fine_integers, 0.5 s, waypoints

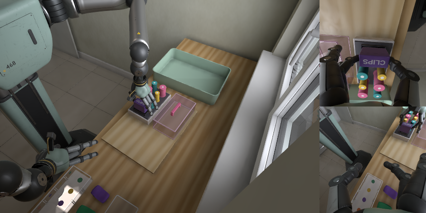R 424 -158 253, -38 68 -63, 87 49 1, 52, tips 0 -35 145, 23 103 129, 0 34 146, -23 101 131. L 483 244 120, 0 1 -100, -99 11 0, 64, tips 0 45 145, 23 -78 145, 0 -37 146, -23 -79 145. Base. Camera 859 -334 923, -27 58 -77, 88 47 4
42389,-15837,25260,-11614,-20021,-5643,5217,0,-3550,14456,2303,10303,12867,0,3437,14625,-2303,10078,13087,48292,24418,11951,-20931,23312,111,6401,0,4506,14504,2303,-7821,14479,0,-3665,14647,-2303,-7928,14486,0,0,0

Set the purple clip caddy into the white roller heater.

42390,-15826,25264,-11611,-20020,-5650,5320,0,-3636,14458,2303,10295,12875,0,3459,14630,-2303,10295,12941,48367,24390,10703,-20918,23305,120,4892,0,2678,14296,2303,-7764,14503,0,-1027,14032,-2303,-7889,14504,13,-9,-4
